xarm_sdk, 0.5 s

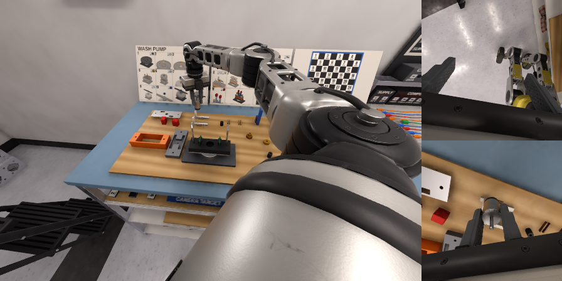R 529 -494 98, 0 0 -100, -40 -91 0, 27. L 288 365 328, 0 0 -100, 0 -100 0, 110. Base. Head -51 45. Camera 92 -63 441, 45 -55 -70, -77 -63 0
right.set_servo_cartesian([528.7, -493.5, 98.2, 179.9, -0.2, -23.9])
right.set_gripper_position(208)
left.set_servo_cartesian([288.3, 364.8, 327.8, 180.0, 0.0, 0.1])
left.set_gripper_position(850)
base.move(0.0, 0.0, 0.0)
head.move(-50.7, 44.7)

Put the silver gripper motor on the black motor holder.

right.set_servo_cartesian([439.0, -427.6, 131.1, 179.8, -0.1, 0.5])
right.set_gripper_position(131)
left.set_servo_cartesian([288.2, 364.8, 327.9, 180.0, 0.0, 0.1])
base.move(-0.1, 0.0, 0.0)
